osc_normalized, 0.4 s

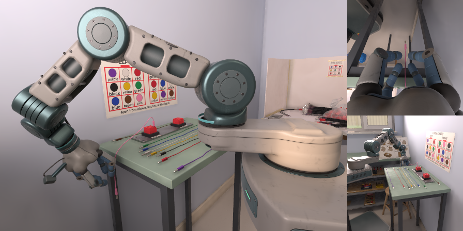R 604 -66 796, -22 -48 -85, 39 -84 38, 28, tips 0 -24 157, 23 0 157, 0 24 158, -24 0 157. Base. Camera 239 434 1120, 22 -95 -22, -98 -22 -4

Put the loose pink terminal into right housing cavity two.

[-0.001, -0.005, -0.044, 0.000, 0.000, 0.000, 0.65, 0.000, 0.000, 0.000, 0.000, 0.000, 0.000, 0.000, 0.000, 0.000, 0.000, 0.000, 0.000, 0.000, 0.000, 0.000]
